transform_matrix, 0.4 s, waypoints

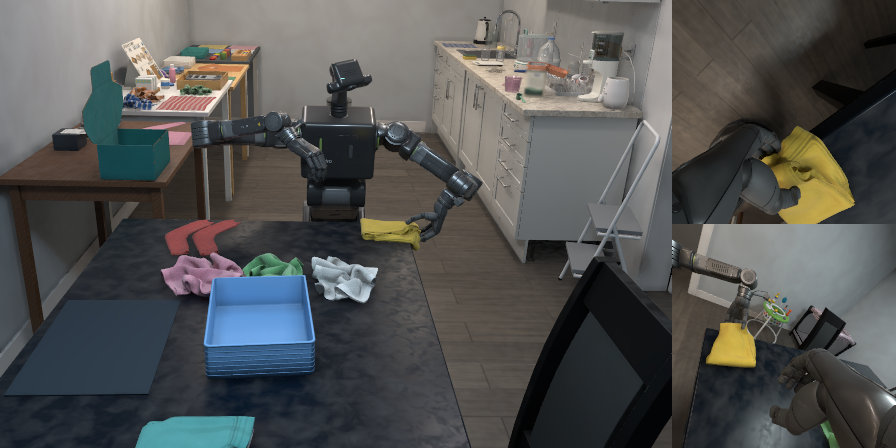R 478 -83 953, 10 18 -98, 56 80 21, 31, tips 15 24 124, 21 70 125, 4 70 125, -13 71 122, -28 72 109. L 505 248 780, 0 -95 -31, -1 -31 95, 41, tips 15 -17 125, 21 -74 125, 4 -73 125, -12 -73 121, -28 -76 109. Base. Camera 2601 -64 1632, -93 2 -37, 2 100 2
right matrix: -0.821 0.562 0.104 0.478 0.571 0.801 0.180 -0.083 0.018 0.207 -0.978 0.953; gripper: 0.031; thumb: 0.015 0.024 0.124; index: 0.021 0.070 0.125; middle: 0.004 0.070 0.125; ring: -0.013 0.071 0.122; little: -0.028 0.072 0.109
left matrix: 1.000 -0.006 0.001 0.505 0.000 -0.310 -0.951 0.248 0.006 0.951 -0.310 0.780; gripper: 0.041; thumb: 0.015 -0.017 0.125; index: 0.021 -0.074 0.125; middle: 0.004 -0.073 0.125; ring: -0.012 -0.073 0.121; little: -0.028 -0.076 0.109
base: 0.000 0.000 0.000

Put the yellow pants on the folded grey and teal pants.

right matrix: -0.821 0.561 0.104 0.478 0.571 0.801 0.181 -0.082 0.018 0.208 -0.978 0.953; ring: -0.012 0.071 0.122
left matrix: 1.000 -0.005 0.002 0.505 0.000 -0.310 -0.951 0.249 0.006 0.951 -0.310 0.775; gripper: 0.028; thumb: 0.015 -0.025 0.125; index: 0.021 -0.066 0.125; middle: 0.004 -0.065 0.125; ring: -0.013 -0.066 0.121; little: -0.028 -0.068 0.109
